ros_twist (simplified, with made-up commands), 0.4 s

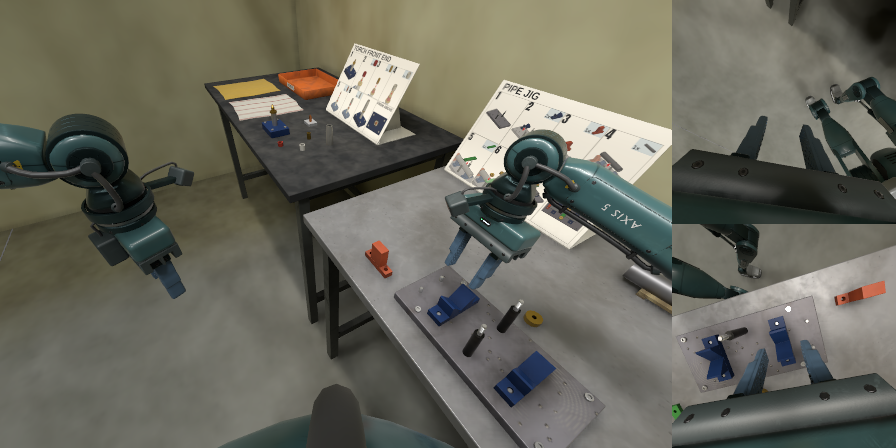R 435 -219 947, -9 19 -98, 90 45 0, 46. L 386 254 984, 0 0 -100, -65 -76 0, 46. Base. Head 0 41. Camera 113 0 1334, 75 0 -66, 0 -100 0

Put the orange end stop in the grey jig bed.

right_twist: {linear: {x: 0.050, y: 0.047, z: -0.003}, angular: {x: -0.09, y: 0.00, z: -0.66}}
right_gripper: {position: 0.046}
left_twist: {linear: {x: 0.000, y: 0.000, z: 0.000}, angular: {x: 0.00, y: 0.00, z: 0.00}}
left_gripper: {position: 0.046}
cmd_vel: {linear: {x: 0.000, y: 0.000}, angular: {z: 0.000}}
head: {pan: 0.00, tilt: 0.00}
